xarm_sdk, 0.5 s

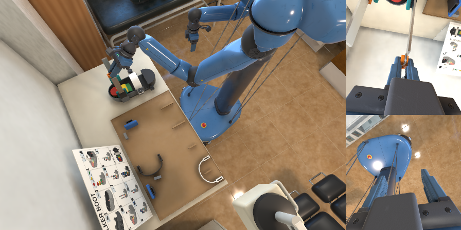R 165 -216 103, 0 0 -100, 0 -100 0, 72. L 618 43 316, 66 21 -72, -31 95 0, 13. Base. Camera 421 591 1121, -5 -34 -94, -98 18 -1
right.set_servo_cartesian([165.5, -216.2, 103.3, -179.9, 0.0, -0.1])
right.set_gripper_position(653)
left.set_servo_cartesian([618.3, 42.9, 316.3, 179.9, 44.0, -162.1])
left.set_gripper_position(115)
base.move(0.0, 0.0, 0.0)

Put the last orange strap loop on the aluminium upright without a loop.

right.set_servo_cartesian([165.4, -216.1, 103.4, -180.0, 0.1, -0.1])
left.set_servo_cartesian([616.0, 48.8, 314.0, 179.9, 44.0, -162.1])
left.set_gripper_position(0)
base.move(-0.1, 0.1, 0.0)
